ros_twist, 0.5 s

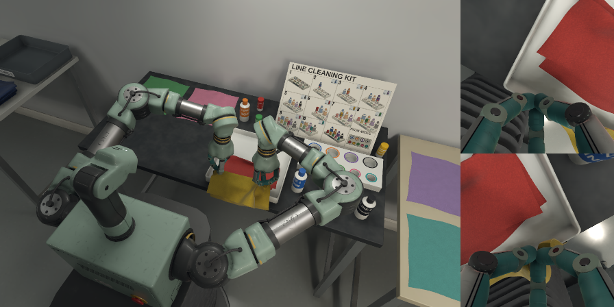R 439 -249 78, -7 -7 -100, -87 -48 10, 0, tips 0 -9 144, 5 4 143, -6 5 143. L 442 -71 76, -7 8 -99, 86 -50 -10, 1, tips 0 3 147, 5 -6 148, -12 -8 146. Base. Camera -173 -342 946, 61 22 -76, 35 -94 0

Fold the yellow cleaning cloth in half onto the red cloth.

right_twist: {linear: {x: 0.073, y: 0.000, z: -0.006}, angular: {x: 0.00, y: 0.11, z: 0.00}}
right_gripper: {position: 0.000}
right_thumb: {thumb_x: 0.000, thumb_y: 0.000, thumb_z: 0.000}
right_index: {index_x: 0.000, index_y: 0.000, index_z: 0.000}
right_middle: {middle_x: 0.000, middle_y: 0.000, middle_z: 0.000}
left_twist: {linear: {x: 0.074, y: 0.000, z: -0.004}, angular: {x: 0.00, y: 0.10, z: 0.00}}
left_gripper: {position: 0.010}
left_thumb: {thumb_x: 0.000, thumb_y: 0.000, thumb_z: 0.000}
left_index: {index_x: 0.000, index_y: 0.000, index_z: 0.000}
left_middle: {middle_x: 0.000, middle_y: 0.000, middle_z: 0.000}
cmd_vel: {linear: {x: 0.000, y: 0.000}, angular: {z: 0.000}}
